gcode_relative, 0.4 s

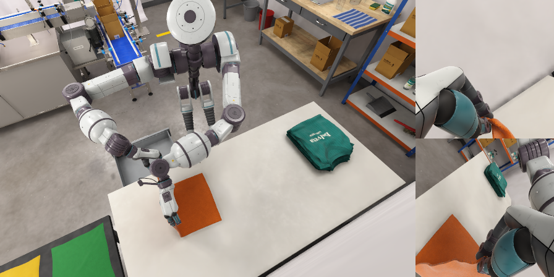R 636 -333 1061, 44 7 -90, -15 99 1, 0, tips 20 47 154, 30 62 155, 7 63 154. L 908 -283 1060, 34 6 -94, -93 -16 -34, 0, tips 19 -50 153, 30 -65 156, 6 -58 151. Base. Camera 1244 -156 2094, -58 10 -81, 23 97 -5

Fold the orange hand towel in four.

T1 G91 G1 X1.5 Y-22.0 Z-21.4 A-0.4 B0.4 C-0.2 S0.3
T2 G91 G1 X1.9 Y-21.6 Z-21.3 A-0.2 B0.1 C-0.4 S0.0
